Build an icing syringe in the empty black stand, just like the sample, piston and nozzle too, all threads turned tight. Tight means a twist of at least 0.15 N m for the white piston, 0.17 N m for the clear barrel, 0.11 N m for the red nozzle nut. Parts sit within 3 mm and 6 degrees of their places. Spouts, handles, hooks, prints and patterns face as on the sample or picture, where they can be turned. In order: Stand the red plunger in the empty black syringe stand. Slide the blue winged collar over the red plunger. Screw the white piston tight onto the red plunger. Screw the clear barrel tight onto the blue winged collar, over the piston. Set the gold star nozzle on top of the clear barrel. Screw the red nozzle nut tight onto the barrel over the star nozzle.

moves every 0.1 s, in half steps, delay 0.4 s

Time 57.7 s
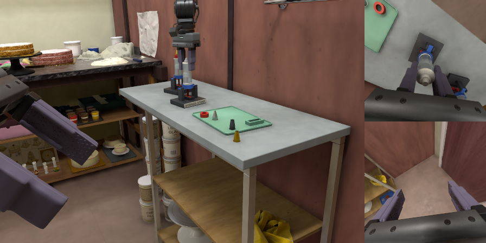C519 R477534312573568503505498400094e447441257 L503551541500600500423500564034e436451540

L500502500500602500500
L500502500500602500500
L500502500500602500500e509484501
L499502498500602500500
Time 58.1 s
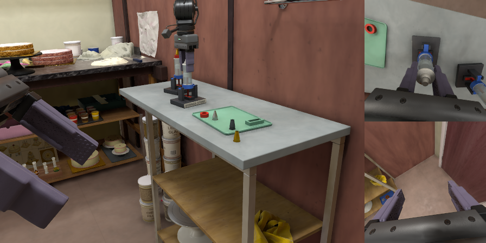C519 R477534312573568503505498400094e447441257 L503551541500600500468500595034e437449540

L499502498500602500500
L499502498500602500500
L499502498500602500500
L499502498500602500500
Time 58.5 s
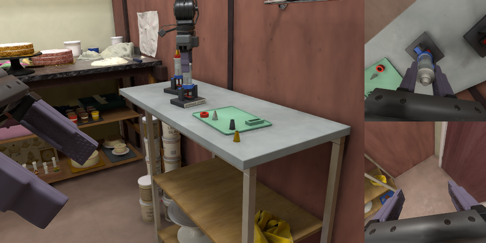C519 R477534312573568503505498400094e447441257 L503551541500600500544500590034e438446540

L499502498500604500500
L499502498500604500500e508484499
L500502500500602500500
L500502500500602500500
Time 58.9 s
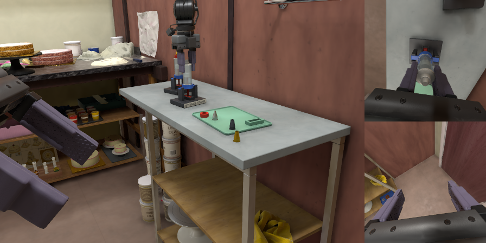C519 R477534312573568503505498400094e447441257 L503551541500600500594500533034e439445540

L500502500500602500500
L500502500500602500500
L500502500500602500500
L500502500502602499500e510484499
